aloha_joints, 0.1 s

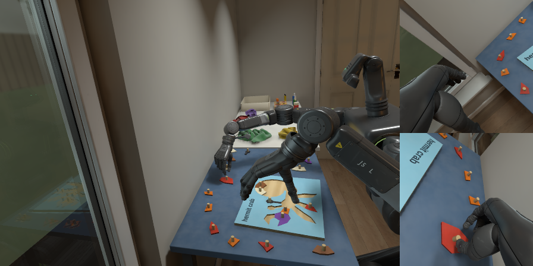R joints 100 31 -95 61 120 -58 -49, 644 -131 58, 0 1 -100, 34 94 0, 12, tips 15 27 124, 15 66 126, 7 44 74, -10 40 66, -21 39 60. L joints 103 87 -55 110 95 -90 13, 420 420 282, 0 0 -100, -98 19 0, 96, tips 15 12 123, 21 -106 124, 4 -106 125, -13 -107 122, -28 -104 102. Torso joints 174. Base. Camera 407 981 639, 29 -91 -30, -96 -27 -11
[1.802, 1.514, -0.958, 1.912, 1.658, -1.567, 0.232, 1.00, 0.015, 0.012, 0.123, 0.021, -0.106, 0.124, 0.004, -0.106, 0.125, -0.013, -0.107, 0.122, -0.028, -0.104, 0.102, 1.738, 0.535, -1.665, 1.072, 2.089, -1.005, -0.849, 0.13, 0.015, 0.027, 0.124, 0.015, 0.066, 0.126, 0.007, 0.044, 0.074, -0.010, 0.040, 0.066, -0.021, 0.039, 0.060, 0.174, 0.000, 0.000, 0.000]

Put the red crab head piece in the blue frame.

[1.802, 1.514, -0.958, 1.912, 1.659, -1.567, 0.232, 1.00, 0.015, 0.012, 0.123, 0.021, -0.106, 0.124, 0.004, -0.106, 0.125, -0.013, -0.107, 0.122, -0.028, -0.104, 0.102, 1.718, 0.528, -1.661, 1.055, 2.080, -0.994, -0.866, 0.13, 0.015, 0.028, 0.124, 0.015, 0.066, 0.126, 0.007, 0.043, 0.074, -0.010, 0.040, 0.066, -0.021, 0.039, 0.060, 0.175, 0.000, 0.000, 0.000]
